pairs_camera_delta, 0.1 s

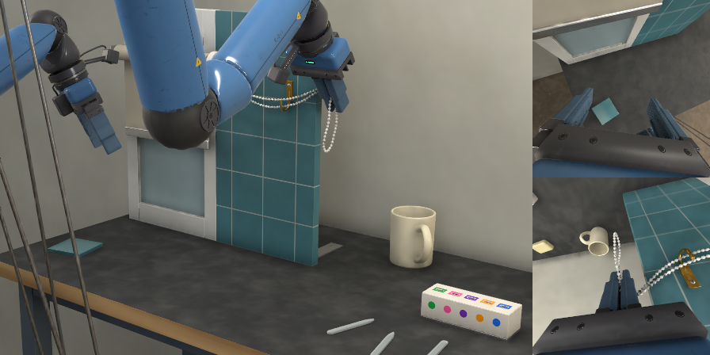R 119 -128 1491, 34 68 65, -79 -16 59, 8. L -295 -65 1624, 41 86 31, 39 14 -91, 94. Camera 545, 1 -97 -25

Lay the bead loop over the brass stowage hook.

R: position x=-2 y=+34 z=+7 rotation rx=+0.1 ry=+0.0 rz=+0.0 grip=-7 | L: position x=+0 y=+0 z=+0
